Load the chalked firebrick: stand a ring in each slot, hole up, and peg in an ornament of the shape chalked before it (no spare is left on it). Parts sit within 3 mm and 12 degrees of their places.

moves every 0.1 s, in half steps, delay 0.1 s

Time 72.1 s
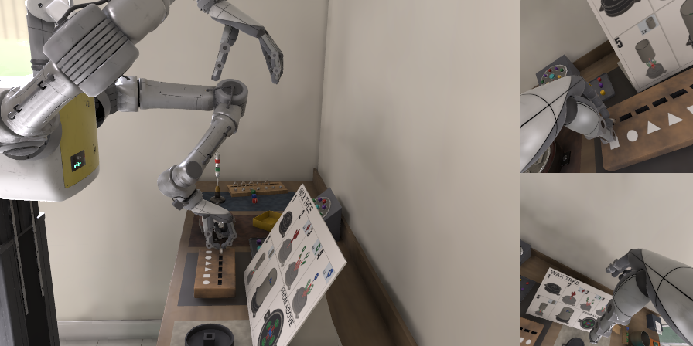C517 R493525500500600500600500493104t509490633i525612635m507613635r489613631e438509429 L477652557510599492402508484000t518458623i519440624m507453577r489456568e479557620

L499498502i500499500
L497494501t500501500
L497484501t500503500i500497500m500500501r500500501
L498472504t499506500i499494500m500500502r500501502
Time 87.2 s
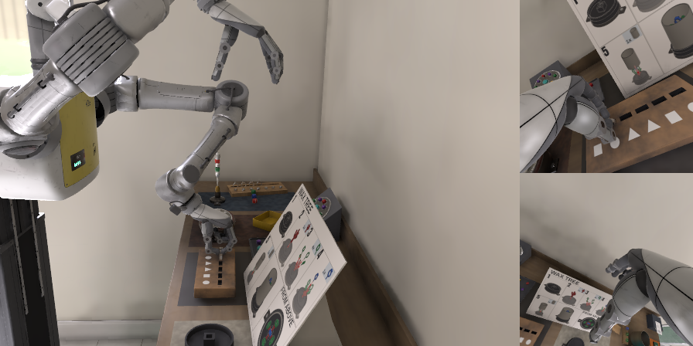C517 R493525500500600500600500493104t509490633i525612635m507613635r489613631e438509428 L477653549511599491401510487000t518458623i519440624m507453576r489456568e479556612

L497494501
L499484502t500502500i500498500
L499470506500498500500t499505500i499495500m500500502r500501502
L501454519500494500500t499508500i499492500r500501503
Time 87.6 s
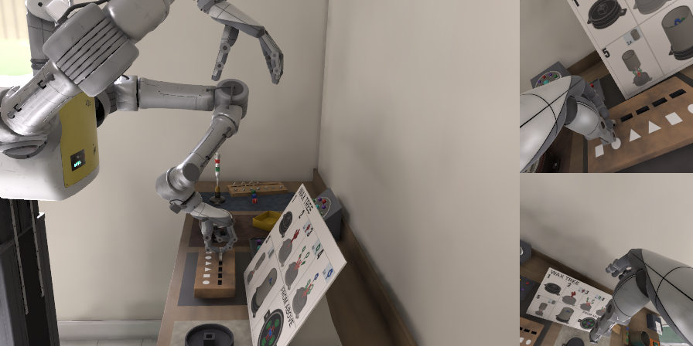C517 R493525500500600500600500493104t509490633i525612635m507613635r489613631e438509428 L477650550511599491401509486000t518461623i519437624m507453577r489456568e480554613

L503446538500488500500t499507500m499500502
L510450568500480500500m499500502
L515462593502472501500
L519476611502466501500r500500501
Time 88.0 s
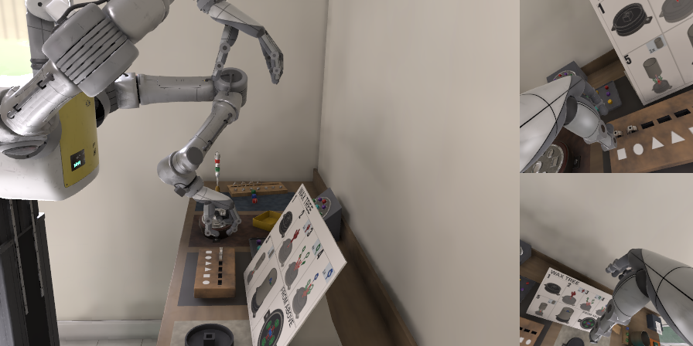C517 R493525500500600500600500493104t509490633i525612635m507613635r489613631e438509428 L479640562512599493404509473009t517467623i518431624m506453580r489457571e478546624

L519488616503464499500
L518498617503464499500
L519500616504464500500
L519500616504464502500
